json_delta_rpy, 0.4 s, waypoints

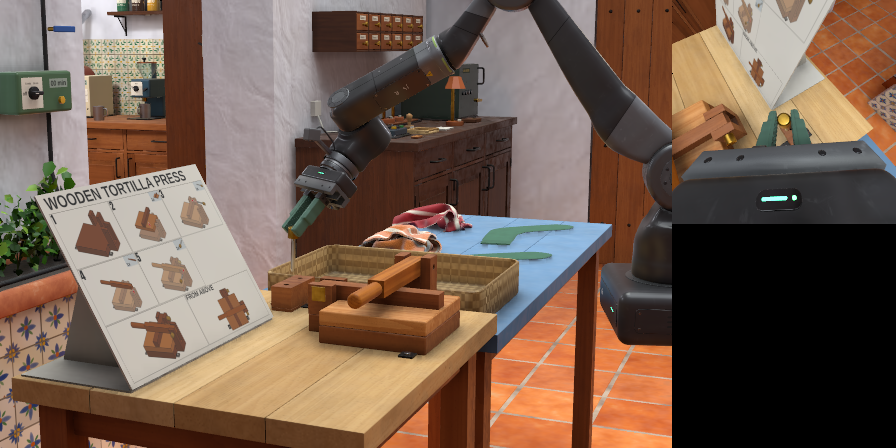R 724 15 151, 53 48 -71, 70 -72 4, 19. Base. Camera 424 1796 468, 12 -98 -17, -99 -12 0

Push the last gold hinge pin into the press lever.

{"arm": {"position": {"x": -82.2, "y": 18.5, "z": 25.7}, "rotation": {"roll": -21.2, "pitch": 8.0, "yaw": 16.3}, "grip": 0.00}, "base": {"forward": 0.1, "left": 0.0, "turn_left": 0.0}}
